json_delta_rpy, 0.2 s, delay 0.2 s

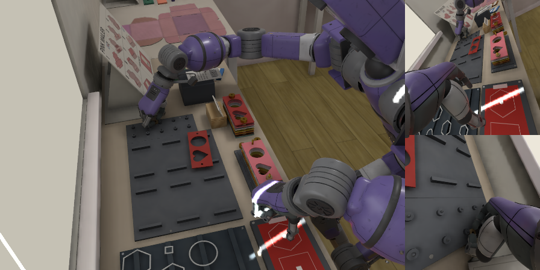R 665 -305 -1, 8 -27 -96, 78 62 -12, 3, tips 17 33 106, 18 59 107, 7 43 70, -10 41 62. L 465 230 97, 0 0 -100, -45 89 0, 45, tips 15 -6 125, 15 -88 126, 6 -43 74, -10 -40 66. Base. Camera 666 669 717, -12 -77 -63, -98 21 -7

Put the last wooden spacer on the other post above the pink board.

{"right": {"position": {"x": -0.7, "y": 1.5, "z": 7.2}, "grip": 0.01}}
